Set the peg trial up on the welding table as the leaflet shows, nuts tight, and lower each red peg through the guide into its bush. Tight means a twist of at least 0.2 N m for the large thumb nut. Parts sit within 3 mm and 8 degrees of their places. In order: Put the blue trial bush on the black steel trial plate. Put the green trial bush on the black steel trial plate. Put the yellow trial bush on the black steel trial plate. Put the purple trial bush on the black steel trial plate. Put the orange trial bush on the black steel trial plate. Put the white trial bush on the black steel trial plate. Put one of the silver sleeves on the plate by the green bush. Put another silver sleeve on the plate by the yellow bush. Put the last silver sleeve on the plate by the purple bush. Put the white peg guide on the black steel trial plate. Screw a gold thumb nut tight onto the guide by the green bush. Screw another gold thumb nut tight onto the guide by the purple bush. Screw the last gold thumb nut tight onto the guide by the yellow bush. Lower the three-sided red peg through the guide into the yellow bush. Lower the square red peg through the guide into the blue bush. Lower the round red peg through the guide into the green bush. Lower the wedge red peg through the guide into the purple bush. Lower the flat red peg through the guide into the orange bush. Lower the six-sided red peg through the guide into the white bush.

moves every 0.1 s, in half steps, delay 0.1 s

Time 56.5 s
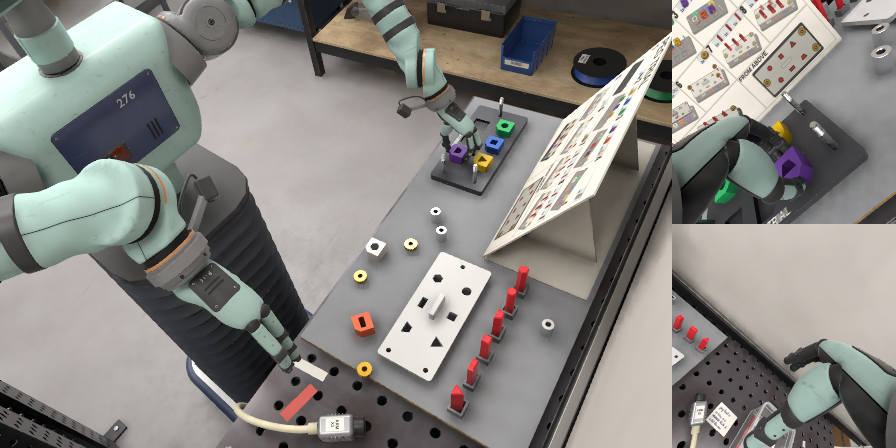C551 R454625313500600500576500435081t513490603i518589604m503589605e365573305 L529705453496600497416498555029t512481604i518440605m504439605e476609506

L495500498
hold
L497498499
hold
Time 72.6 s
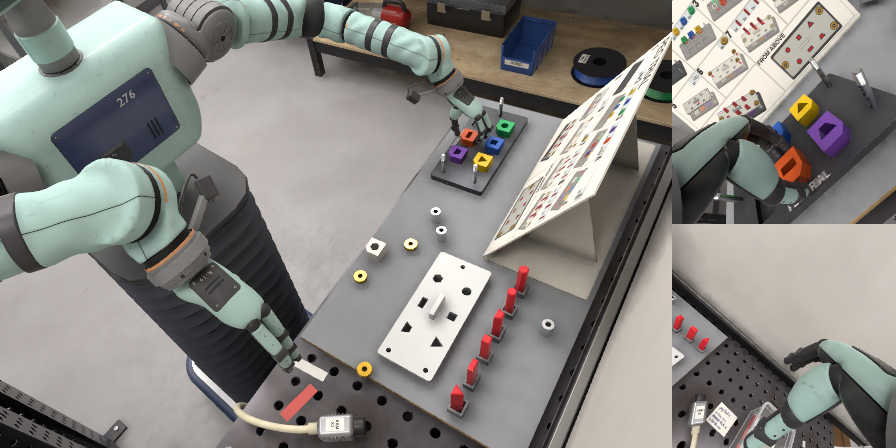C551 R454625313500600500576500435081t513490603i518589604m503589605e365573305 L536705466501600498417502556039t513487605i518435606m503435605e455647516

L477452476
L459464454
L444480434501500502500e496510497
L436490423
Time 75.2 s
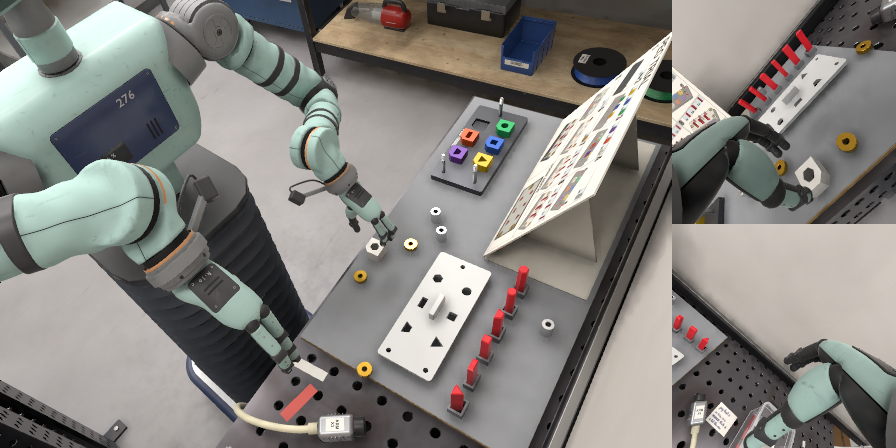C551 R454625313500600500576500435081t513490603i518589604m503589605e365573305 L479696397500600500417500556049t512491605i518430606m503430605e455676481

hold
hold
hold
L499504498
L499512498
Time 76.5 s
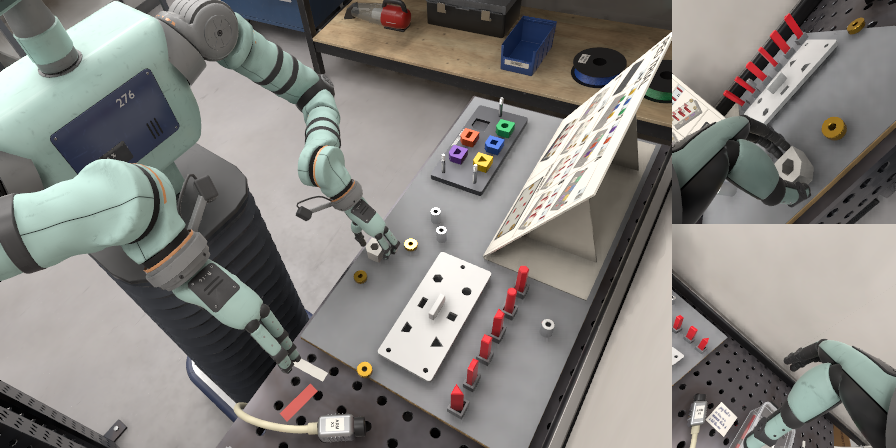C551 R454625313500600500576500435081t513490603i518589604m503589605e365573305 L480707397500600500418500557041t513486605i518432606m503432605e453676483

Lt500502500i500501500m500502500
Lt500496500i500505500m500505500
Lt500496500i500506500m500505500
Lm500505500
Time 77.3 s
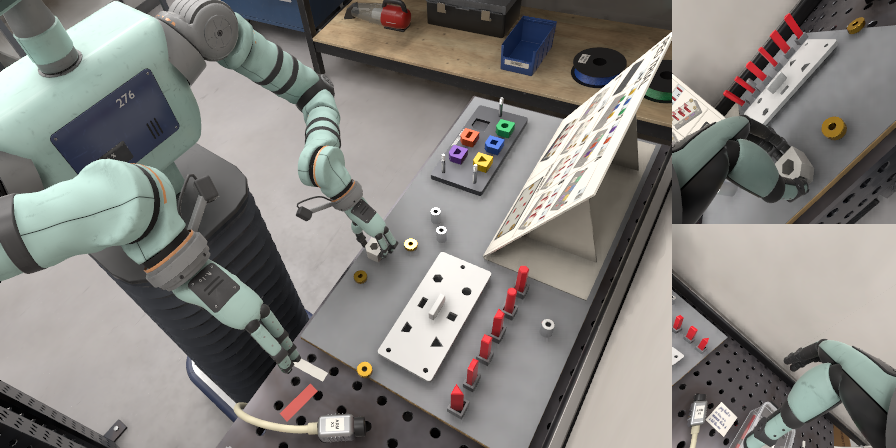C551 R454625313500600500576500435081t513490603i518589604m503589605e365573305 L480707397500600500418500557032t513483605i518439606m504439605e453676483

Lt501482495i500512497m500505498
L498496501
L498490501m500506499
L498482501i499512497
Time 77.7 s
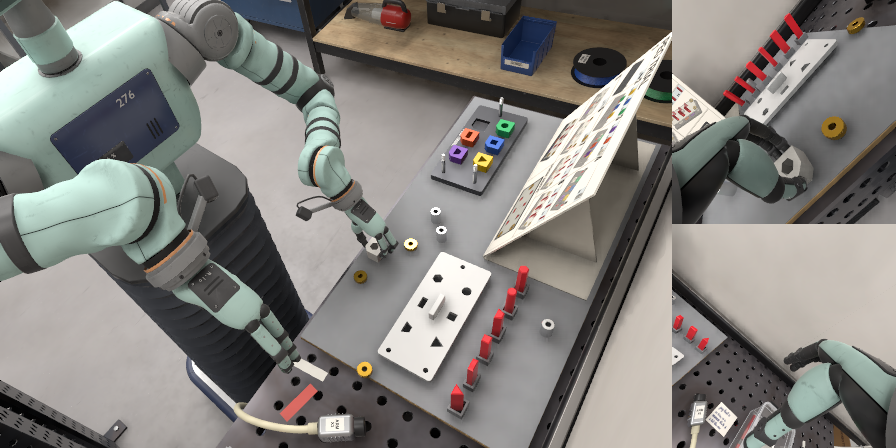C551 R454625313500600500576500435081t513490603i518589604m503589605e365573305 L480707397500600500418500557029t513481604i518440605m503439605e453676483

L497474499
L497470499
L498468501e511496495
L498476501
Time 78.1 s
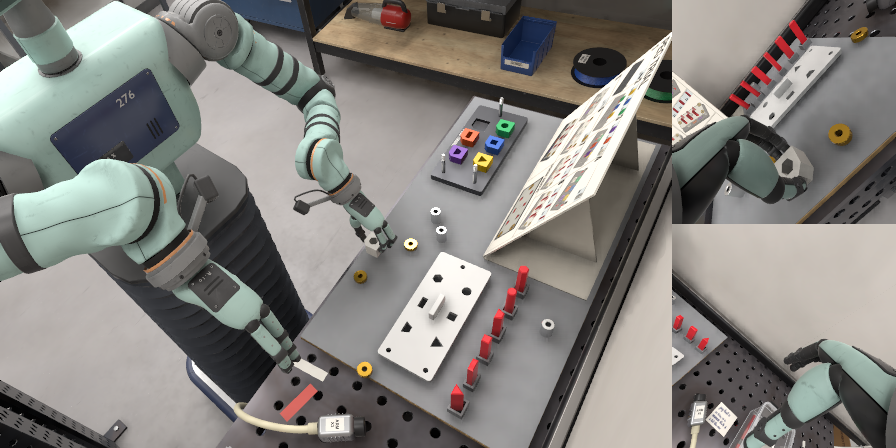C551 R454625313500600500576500435081t513490603i518589604m503589605e365573305 L480702397500600500418500557029t513481604i518440605m503439605e454676482

L498488501
hold
hold
L498488501
L500474500
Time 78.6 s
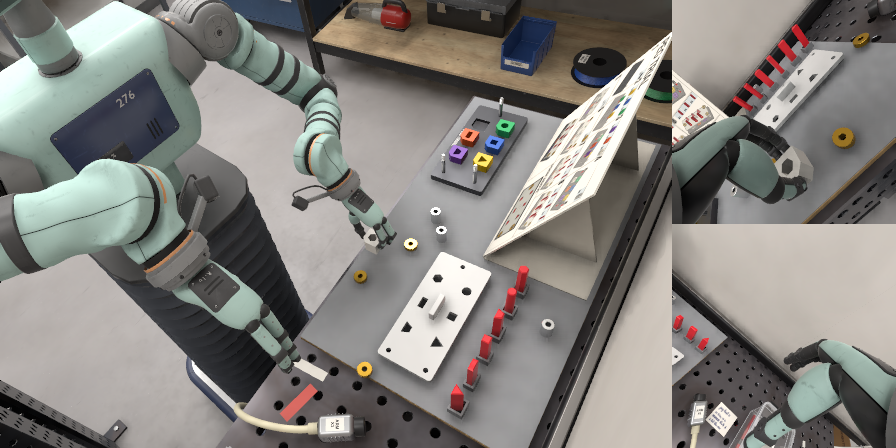C551 R454625313500600500576500435081t513490603i518589604m503589605e365573305 L480700397500600500418500557029t513481604i518440605m503439605e455675482

L500458500
L502446504
L512448519
L525460537499500503500
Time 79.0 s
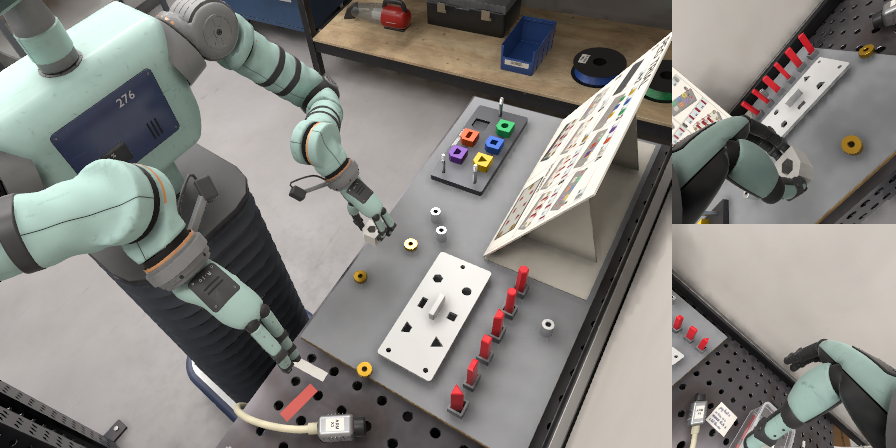C551 R454625313500600500576500435081t513490603i518589604m503589605e365573305 L480692397500600500418500557029t513481604i518440605m503439605e456675479

L541476555t503484496m500506498
L554490571499500503500
L560498579500500504500
L564500582
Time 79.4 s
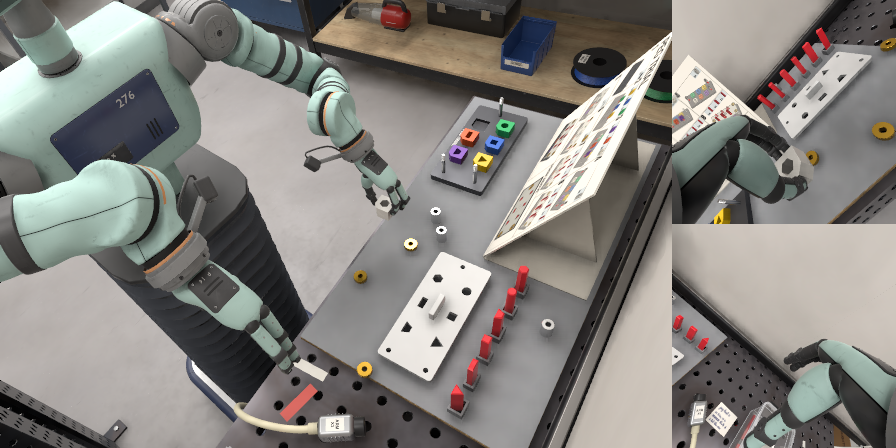C551 R454625313500600500576500435081t513490603i518589604m503589605e365573305 L489686408498600499418499557029t514481604i518440605m503439605e459669490

L563500580501498502500
L562500578499498503500
L562500578499500503500t500483496e484472544
L563498580499500503500e486476534
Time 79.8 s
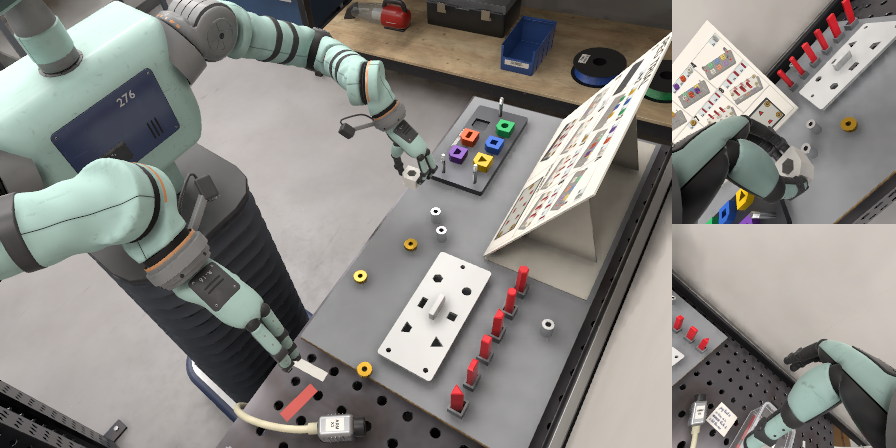C551 R454625313500600500576500435081t513490603i518589604m503589605e365573305 L504687426495600499418496557029t514481604i518440605m503440605e456660505

L561498581500500504500e491478527
L561500581
L560500579501498502500
L562500578501498502500
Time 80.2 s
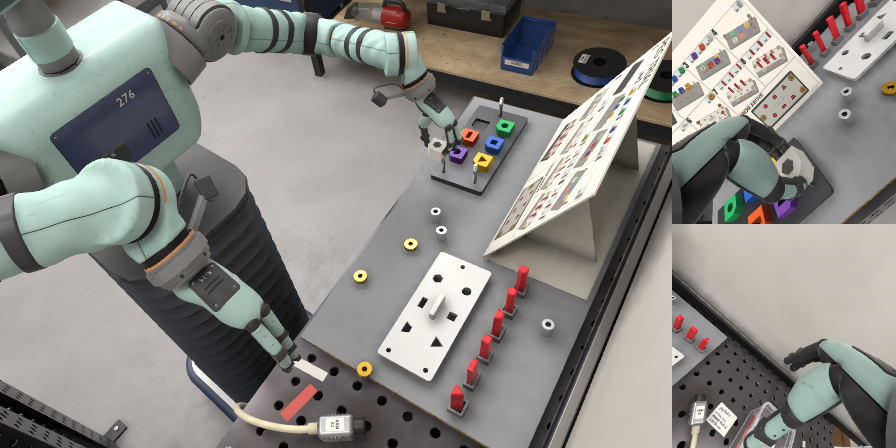C551 R454625313500600500576500435081t513490603i518589604m503589605e365573305 L518687444491600498418494557029t513481604i518440605m503440605e454655512

L562500578501500502500e512486501
L560498579502500504500e516490496
L560498577502500504500
L559502576501500502500
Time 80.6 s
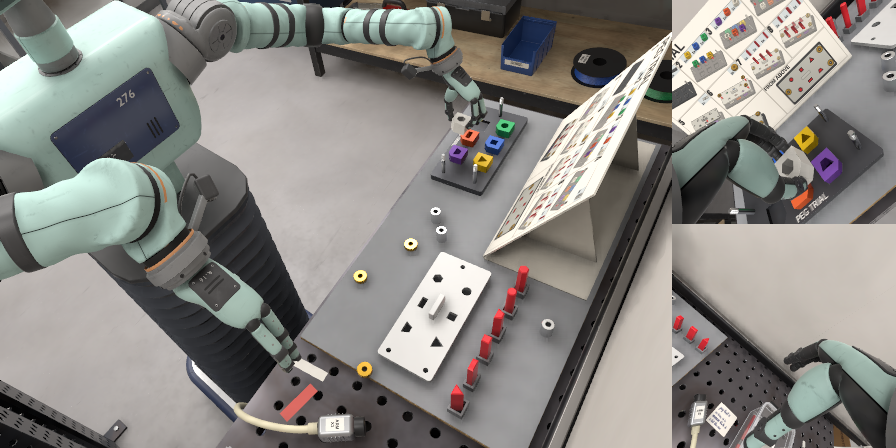C551 R454625313500600500576500435081t513490603i518589604m503589605e365573305 L533688462488599498418491557029t513481604i518440605m503440605e456651513

L548512563501500502500
L535524547
L521538528500498500500
L507546510
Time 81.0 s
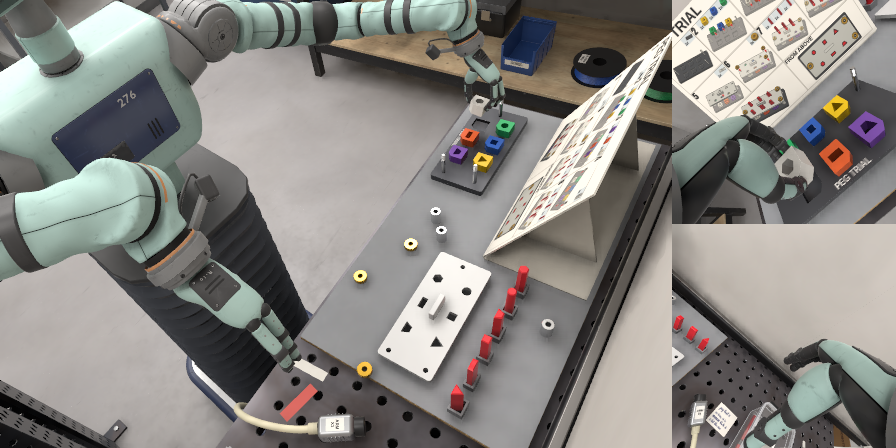C551 R454625313500600500576500435081t513490603i518589604m503589605e365573304 L544692476486599498419490557029t513481604i518440605m503440605e462650509

L498540501502500499500
L496524500
L496510500
hold
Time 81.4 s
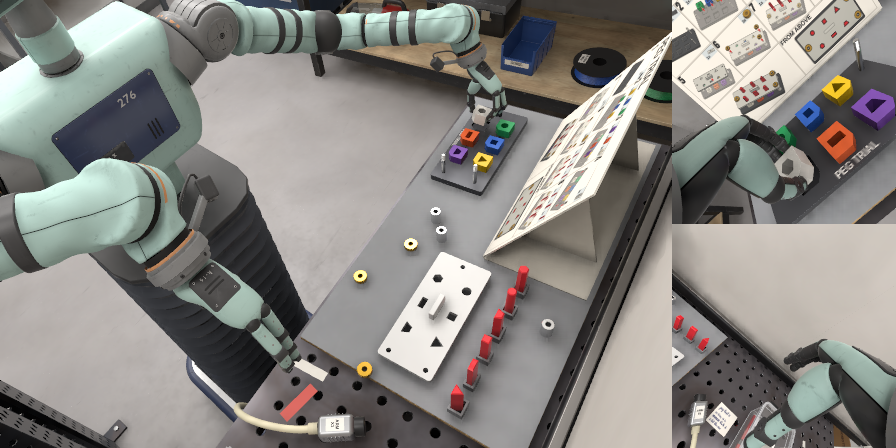C551 R454625313500600500576500435081t513490603i518589604m503589605e365574304 L545701478486599498418490557029t513481604i518440605m503440605e462653506

hold
hold
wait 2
L496494497
hold
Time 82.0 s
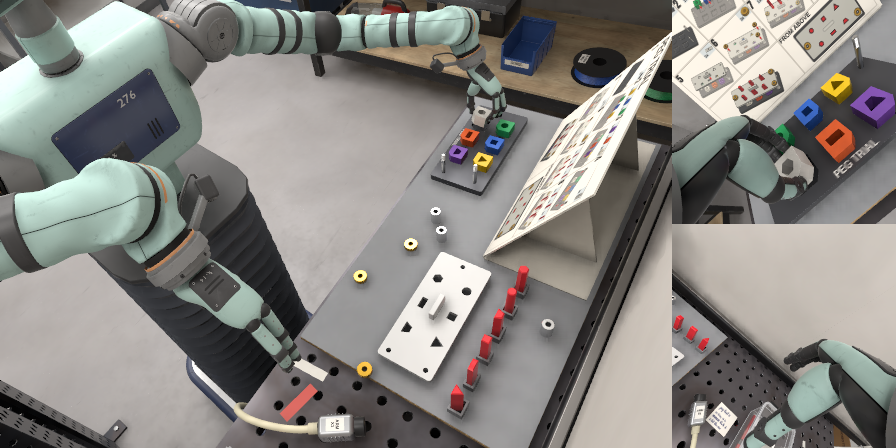C551 R454625313500600500576500435081t513490603i518589604m503589605e365573304 L545701478486599498418490557029t513481604i518440605m503440605e462654506

hold
hold
L498500501
L498506501501502497500
L497508499
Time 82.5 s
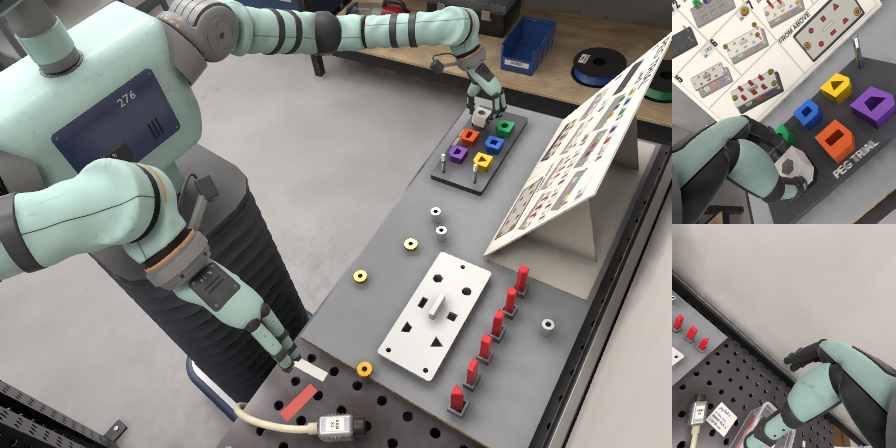C551 R454625313500600500576500435081t513490603i518589604m503589605e365573304 L545702478486599498418490557029t513481604i518440605m503440605e462654506

L497506499
L497502499
hold
L500496500
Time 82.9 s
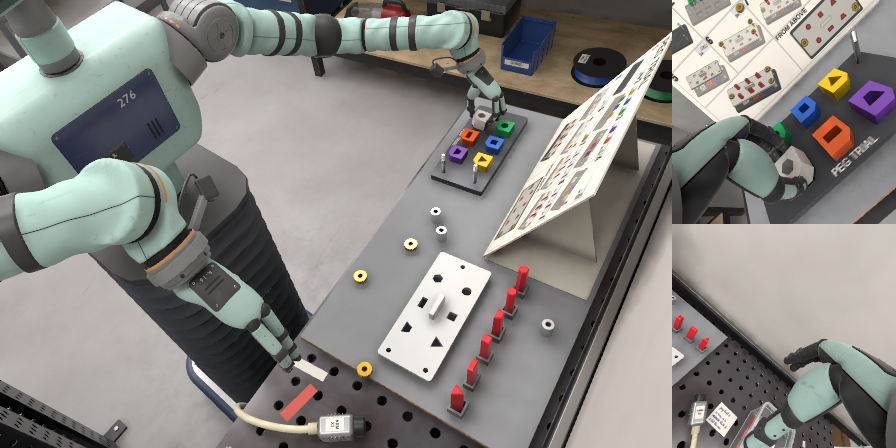C551 R454625313500600500576500435081t513490603i518589604m503589605e365573304 L545704478487599498419490557029t513481604i518440605m503440605e462655505

L503498501499500498500
L498500501500500491500
L493502499503500485500
L492504497504500482500t499483496
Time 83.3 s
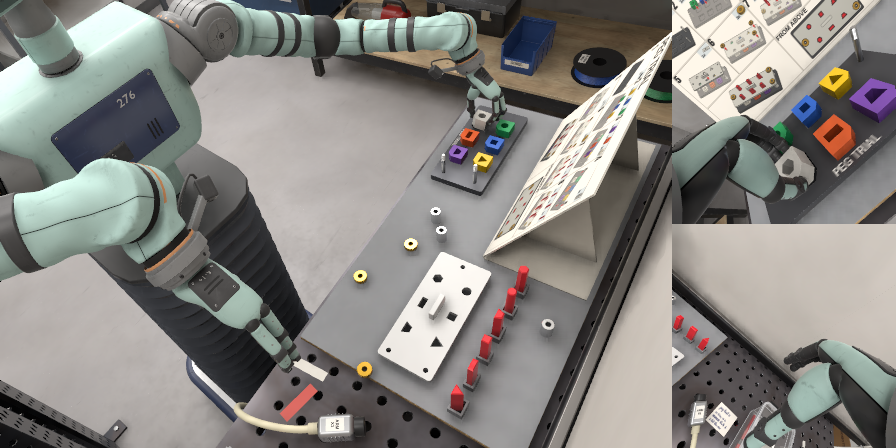C551 R454625313500600500576500435081t513490603i518589604m503589605e365573305 L546704478491600499418494557029t514482605i518441605m503440605e461656505

L493504499503500483500
L493502499502500490500
L496500500
L497500499
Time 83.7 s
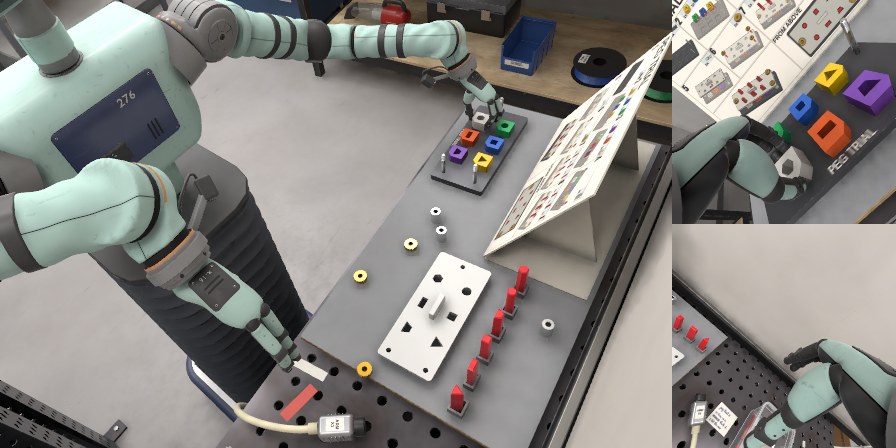C551 R454625313500600500576500435081t513490603i518589604m503589605e365574305 L545705477501600501418500557029t513482604i518441605m503440605e456658507

hold
L496498500
hold
hold
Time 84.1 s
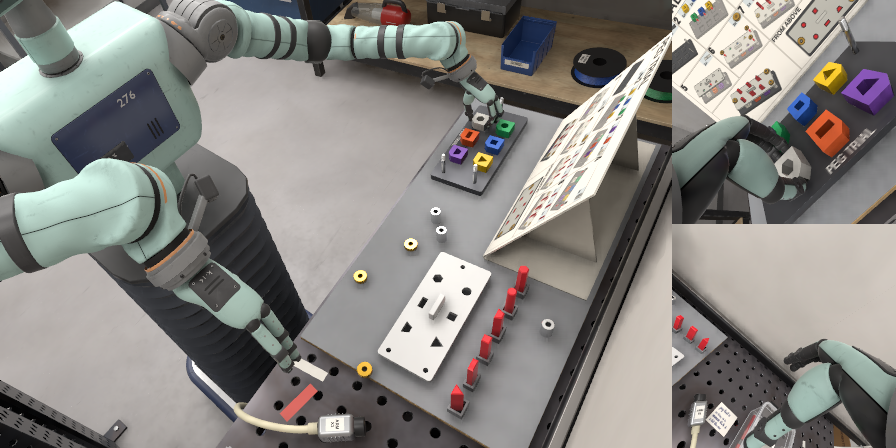C551 R454625313500600500576500435081t513490603i518589604m503589605e365574305 L545706477501600501418500557029t512482604i518441605m503440605e455659507

Lt501487497i500508498m501504499
Lt500496500i500503500m500501500
Lt500501500i500499500m500499500
Lt500501500i500499500
Lt500502500i500498500m500498500
Lt500502500i500498500m500498500
Lt500504500i500497500m500496500
Lt500503500
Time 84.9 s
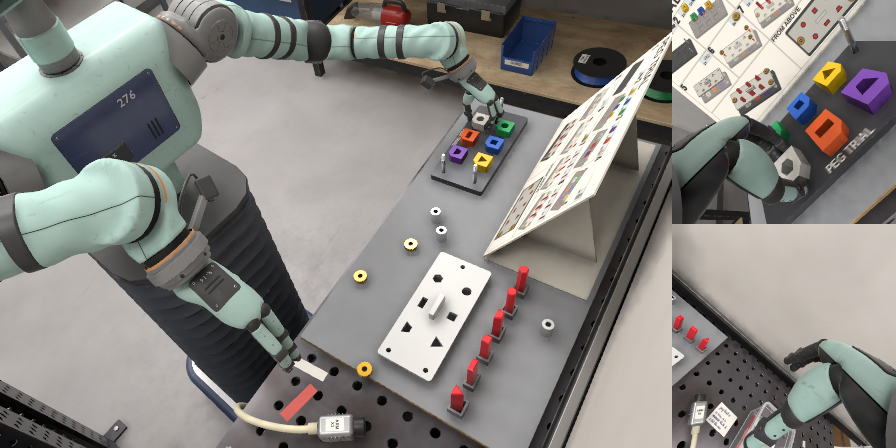C551 R454625313500600500576500435081t513490603i518589604m503589605e365574305 L545706477501600501418500557035t512485605i518437606m503437605e455659507

hold
Lm500497500
hold
L497496499
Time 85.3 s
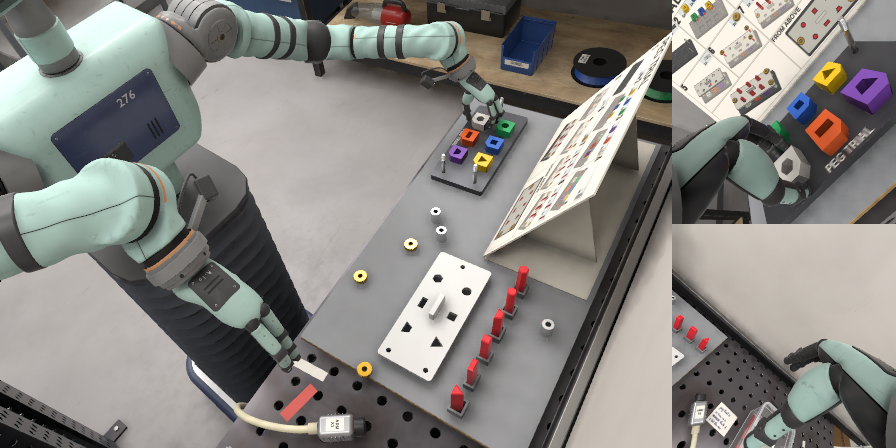C551 R454625313500600500576500435081t513490603i518589604m503589605e365574305 L545706478501600501418500557039t512487605i518435606m503436605e455659507

L496494500m499497500
L496484502
L497472499
L496454496m500501501
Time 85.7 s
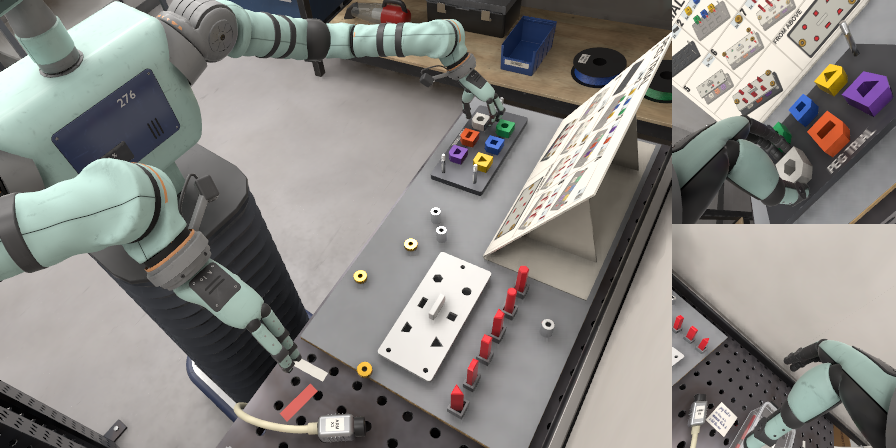C551 R454625313500600500576500435081t513490603i518589604m503589605e365574305 L544704478501600501418500557040t512487605i518435605m502433605e455658508

L491440491e500482513
L481446471500498500500t500499500m501502500
L472458449500496500500
L462476430498494501500
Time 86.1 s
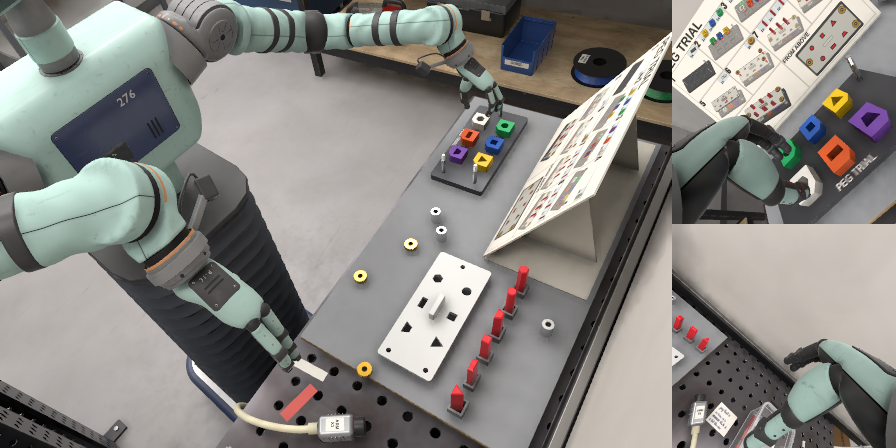C551 R454625313500600500576500435081t513490603i518589604m503589605e365573304 L542693473501600501417500556039t512487605i518435605m503435605e455655511

L455488415498494501500
L449494409498494501500e496522484
L449494409498494501500t500497500i500502500m500502500e501526475
L452494410498494501500t501496499m500501500e506524472
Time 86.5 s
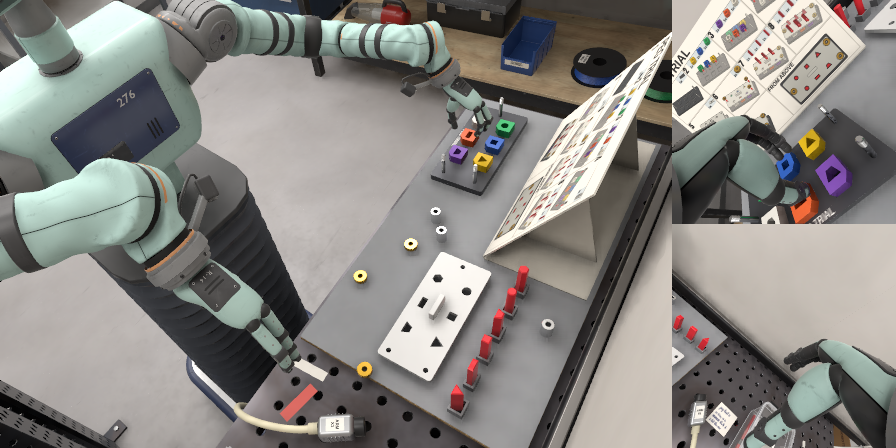C551 R454625313500600500576500435081t513490603i518589604m503589605e365573305 L532691454501600501415500552039t512486605i518435605m503435605e454657510

L452494410500494500500t501491499i500506499m500502500e512524467
L450494411500494500500t500498500i500502500m501500500e513526460
L449492409498494501500t500501500i500499500m500501500e514528453
L450494411498494501500i500498500
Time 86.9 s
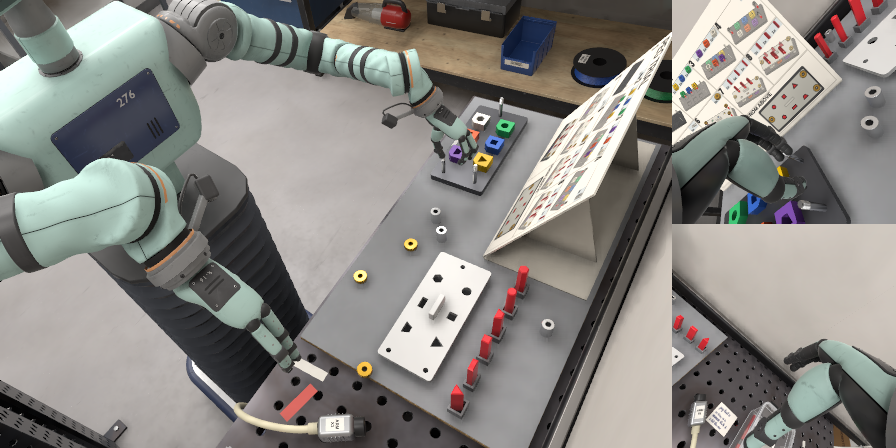C551 R454625313500600500576500435081t513490603i518589604m503589605e365573305 L522691434501600501412500548030t513481604i518439605m504437605e456663503

L452498414498494501500
L462504430498494501500t500501500
L471514447500496500500
L481518471
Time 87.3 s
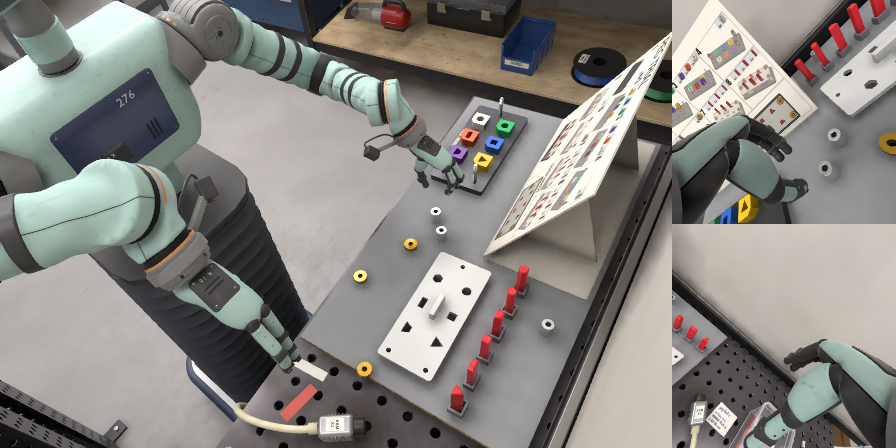C551 R454625313500600500576500435081t513490603i518589604m503589605e365573305 L513692417500600500410500543033t513483604i518438605m503437605e458669491

L490516489
hold
L498500501
hold
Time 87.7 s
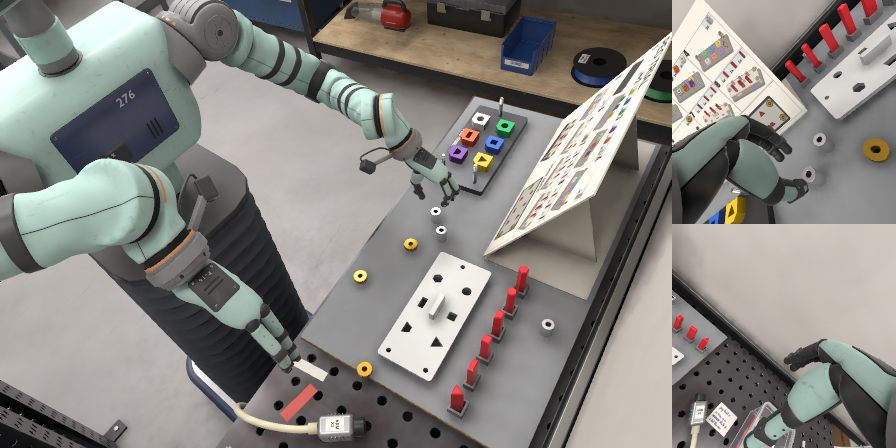C551 R454625313500600500576500435081t513490603i518589604m503589605e365573305 L511695414500600500410500543033t513483604i518438605m503437605e457671488

hold
L498504501
L500512500
L500522500
L498530501
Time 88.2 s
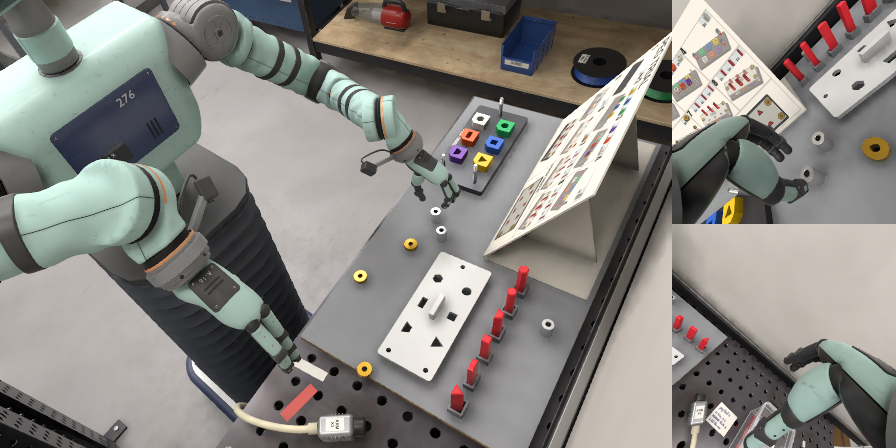C551 R454625313500600500576500435081t513490603i518589604m503589605e365573305 L512697414500600500410500543033t513483604i518438605m503437605e457672488

L498532501
L498530501t500498500i500502500m500502500
L498522501i500501500m501500500
L497512499t500494500i500503500m500501500
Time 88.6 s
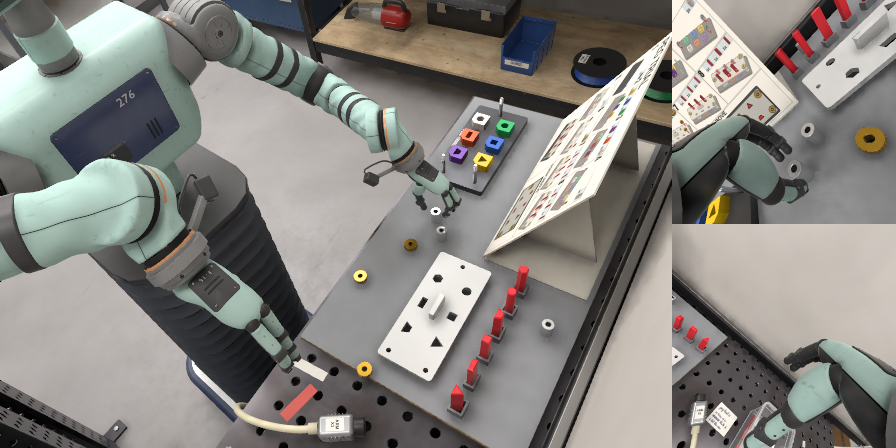C551 R454625313500600500576500435081t513490603i518589604m503589605e365573305 L512704414500600500410500543033t513483604i518438605m503438605e455673488

L497504499t500498500i500503500m500503500
Lt500497500m500502500
Lt500501500i500501500
Lt500499500
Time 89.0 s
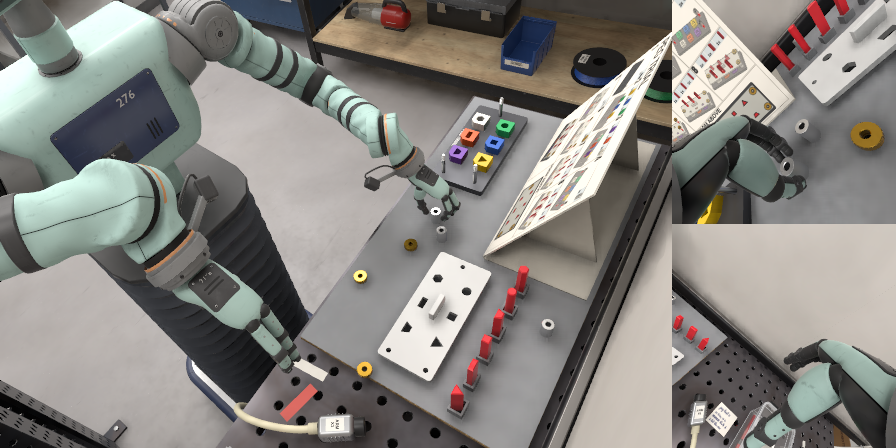C551 R454625313500600500576500435081t513490603i518589604m503589605e365573305 L512706414500600500410500543026t513479604i518441605m504440605e454673488

Lt500494499i500503500m500502500
Lt500496500i500504500m500504500
Lm500510500
Lt500498500i500504500m500504500
Lt500498500i500504500m500505500
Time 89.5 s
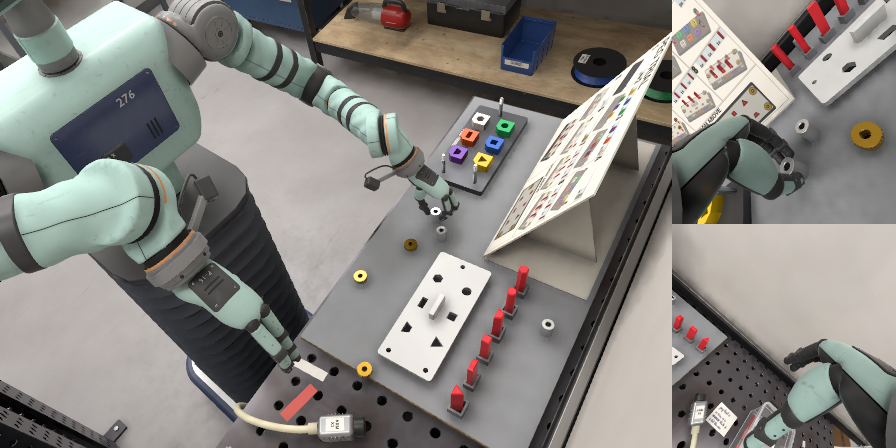C551 R454625313500600500576500435081t513490603i518589604m503589605e365573305 L512706414500600500410500543018t513475604i518445605m504444605e454673488

Lt500502500i500504500m500499500
L498492501t500499500i500501500m500501500
L498484501t500494498i500502499m500502499
L498472501t501488497i500505498m500504499
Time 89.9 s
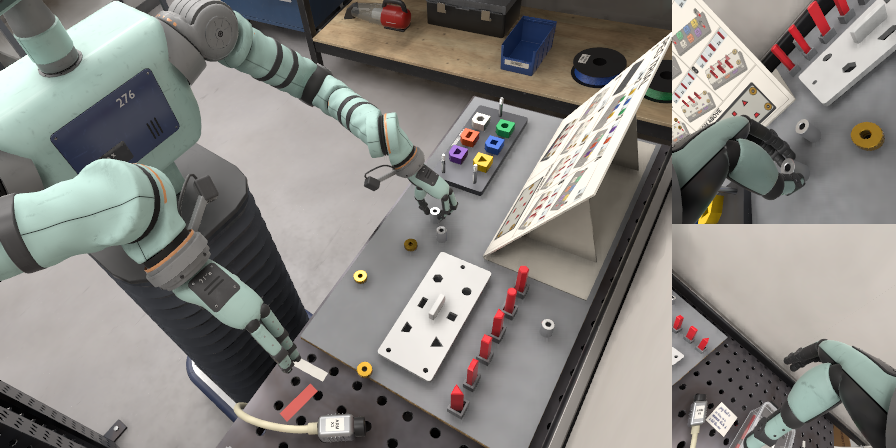C551 R454625313500600500576500435081t513490603i518589604m503589605e365573305 L512706414500600500410500543017t513477604i518448605m504447605e454673488

L498462501t501493498i500503499m500502499
L498458501t501494499i499503499m500503499
L498462501t500493499i499504499
L497476499i499505499m500504499
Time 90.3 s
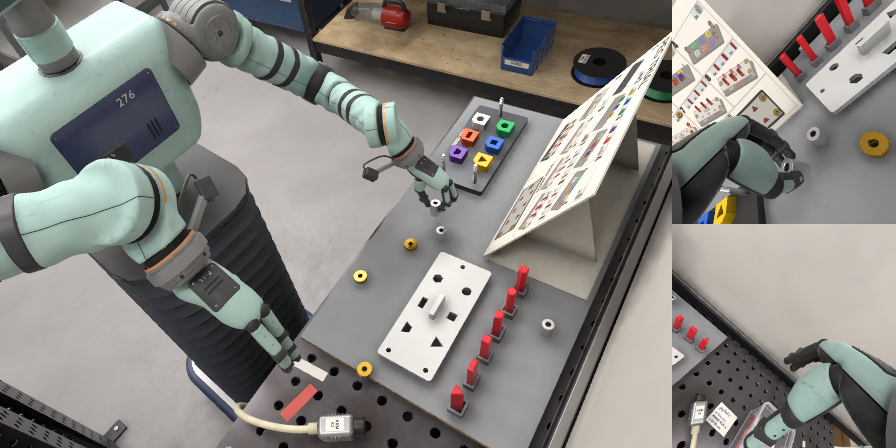C551 R454625313500600500576500435081t513490603i518589604m503589605e365573305 L512699414500600500410500543014t513474604i518448605m504447605e456672488

Lt500492498
Lt501491497i500506498
hold
L498496501
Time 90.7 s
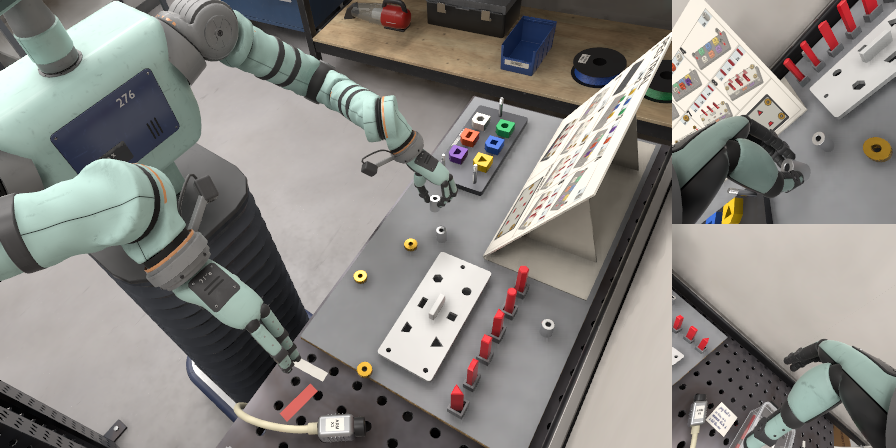C551 R454625313500600500576500435081t513490603i518589604m503589605e365573305 L512696414500600500410500543013t513474604i517448605m503448605e457672488

Lm500505498
L498490501
L498482501
L506474512500498500500
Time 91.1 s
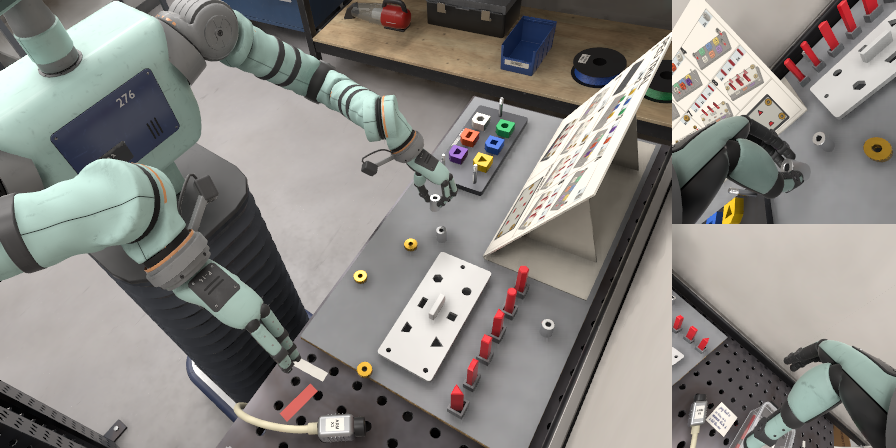C551 R454625313500600500576500435081t513490603i518589604m503589605e365573305 L512696414500600500410500543013t513474604i518449605m503448605e457671488

L518468531500494500500
L532470553500492500500
L545480576500490500500
L555488586500486500500t500490497i500506498
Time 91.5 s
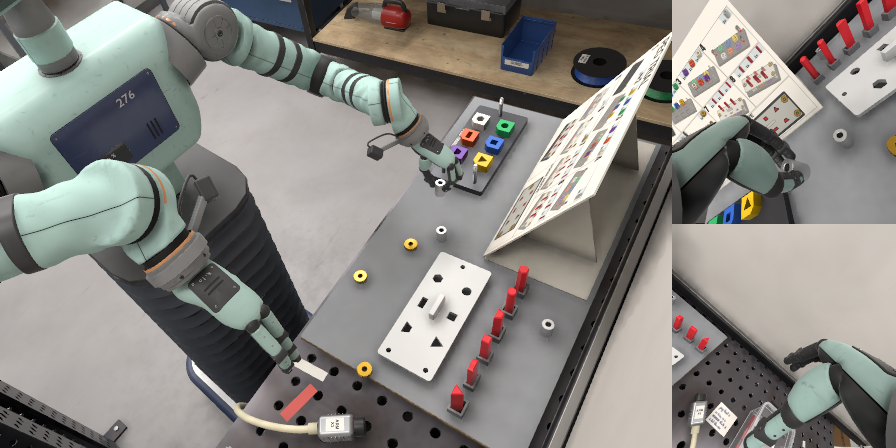C551 R454625313500600500576500435081t513490603i518589604m503589605e365573305 L516690421500600500408500540013t513474604i518449605m503448605e459668491

L557490590500486500500t500488496i500507498
L557492590500486500500t500487496m501505498
L558492592502486499500i499507498
L557490590502486499500
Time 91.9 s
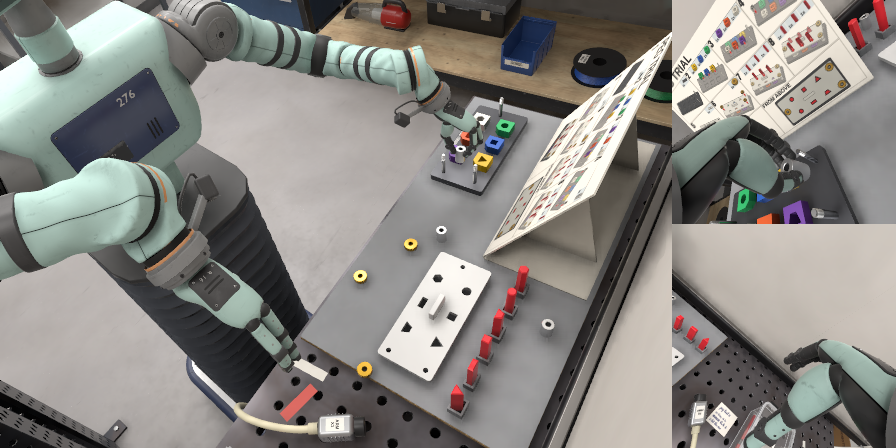C551 R454625313500600500576500435081t513490603i518589604m503589605e365573305 L529689440499600499405499530012t513473604i518449605m503448605e458662501

L557490590501486497500
L557492590501486497500
L557490590502486499500e512484505
L556490588502486499500
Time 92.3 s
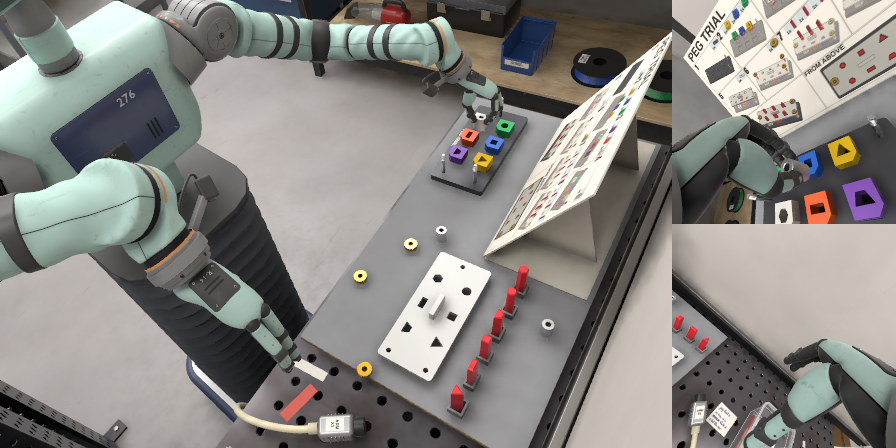C551 R454625313500600500576500435081t513490603i518589604m503589605e365573305 L543688461500600500402500520013t513473604i518449605m504448605e459657506

L553492583501486497500
L542492570502488499500
L529492548502492499500
L515494526
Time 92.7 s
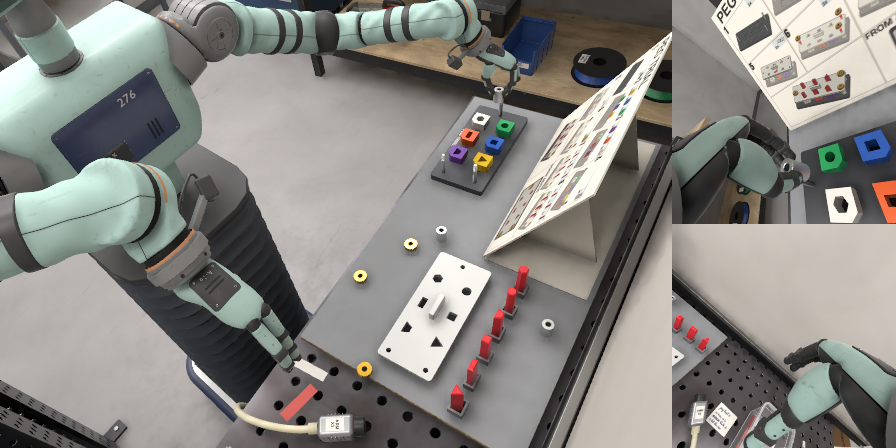C551 R454625313500600500576500435081t513490603i518589604m503589605e365573305 L555687479499600500401499510013t513473604i518449605m504448605e463653506

hold
hold
hold
L497496499
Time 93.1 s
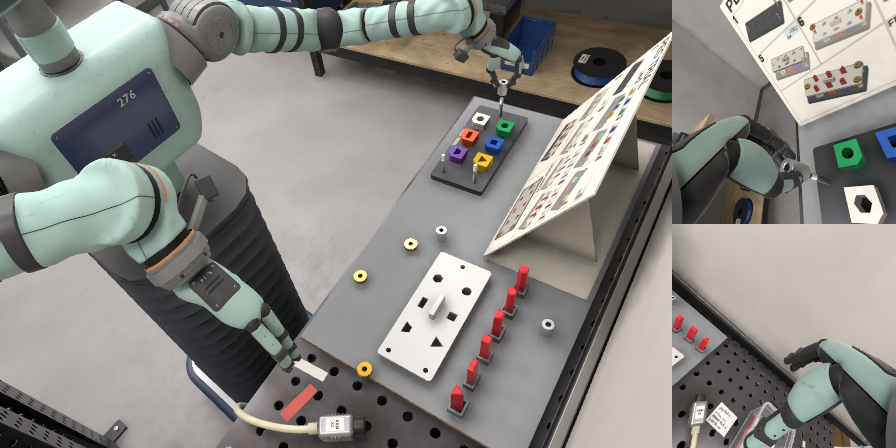C551 R454625313500600500576500435081t513490603i518589604m503589605e365573304 L557686483500600500400500509013t513473604i518449605m504448605e464652505

L497498499504498498500
L498504496510498497500
L497508495510500497500
L496508497
